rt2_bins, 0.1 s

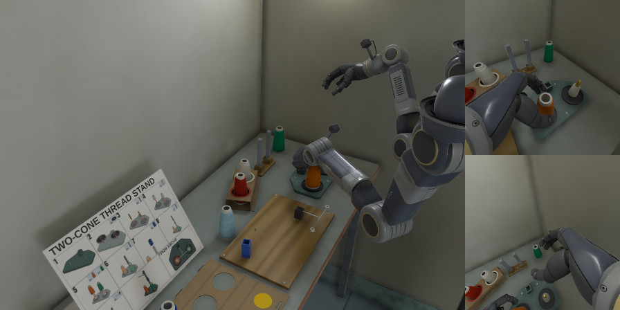R 501 -381 320, 49 51 -71, 72 -69 0, 53, tips 15 13 124, 24 81 125, 7 81 125, -10 40 66, -21 39 59. L 475 -212 95, -17 -55 -82, -96 28 1, 57, tips 15 -10 124, 24 -83 126, 6 -83 125, -10 -40 62, -21 -39 57. Base. Camera 78 919 865, 47 -71 -53, -84 -54 -2

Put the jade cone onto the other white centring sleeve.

0 135 127 127 128 130 121 86 128 128 128 128 128 128 128 128 128 128 128 128 128 128 128 128 128 134 128 128 128 102 128 128 128 128 128 128 128 128 128 128 128 128 128 129 129 128 128 128
